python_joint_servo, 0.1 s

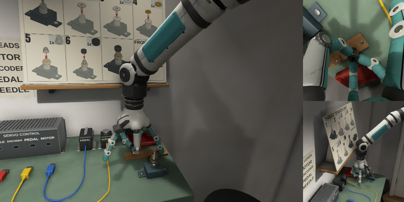R joints -59 57 74 0 49 34, 396 558 32, -1 0 -100, 91 42 -1, 16, tips 0 -16 132, 90 -29 145, 9 13 132, -10 13 132, -89 -29 145. Torso joints 743. Camera -93 435 368, 94 13 -31, 16 -99 5
arm.servo_j([-1.027, 0.995, 1.287, 0.005, 0.861, 0.595])
arm.gripper.move(0.016)
arm.move_thumb(0.000, -0.016, 0.132)
arm.move_index(0.090, -0.029, 0.145)
arm.move_middle(0.009, 0.013, 0.132)
arm.move_ring(-0.010, 0.013, 0.132)
arm.move_little(-0.089, -0.029, 0.145)
torso.move(0.743)

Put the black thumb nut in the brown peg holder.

arm.servo_j([-1.026, 1.000, 1.287, 0.005, 0.854, 0.594])
arm.gripper.move(0.001)
arm.move_thumb(0.000, -0.009, 0.126)
arm.move_middle(0.005, 0.007, 0.128)
arm.move_ring(-0.005, 0.007, 0.128)
arm.move_little(-0.089, -0.029, 0.146)
